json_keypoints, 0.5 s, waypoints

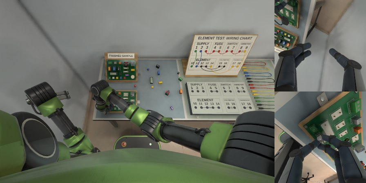R 359 184 11, 11 -20 -97, 88 -44 19, 0, tips 0 -10 145, 12 13 147, -12 -2 143. L 355 420 198, 42 -3 -91, -33 93 -18, 48, tips 0 33 145, 12 -32 147, -12 -32 147. Base. Head 0 65. Camera 93 2 851, 42 0 -91, 0 -100 0
{"right": {"points": [345.1, 207.8, 128.2, 349.9, 188.0, 9.5, 367.5, 179.3, 13.3], "thumb": [0.0, -9.7, 144.6], "index": [11.5, 12.7, 146.9], "middle": [-11.5, -1.7, 142.6]}, "left": {"points": [304.9, 423.0, 307.3, 343.7, 451.2, 192.2, 366.1, 388.4, 204.3], "thumb": [0.0, 32.9, 145.2], "index": [11.5, -32.0, 146.6], "middle": [-11.5, -32.0, 146.6]}, "base": [0.0, 0.0, 0.000], "head": [-0.002, 1.135]}

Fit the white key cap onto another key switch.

{"right": {"points": [346.3, 200.5, 119.2, 349.8, 187.1, -0.5, 367.2, 177.8, 2.8], "thumb": [0.0, 2.8, 139.2], "index": [11.5, -9.9, 136.0], "middle": [-11.5, -6.1, 139.6]}, "left": {"points": [304.9, 422.8, 307.4, 343.7, 451.0, 192.3, 366.0, 388.2, 204.3], "thumb": [0.0, 33.1, 145.2], "index": [11.5, -32.3, 146.6], "middle": [-11.5, -32.3, 146.6]}, "base": [0.1, 0.0, 0.000]}
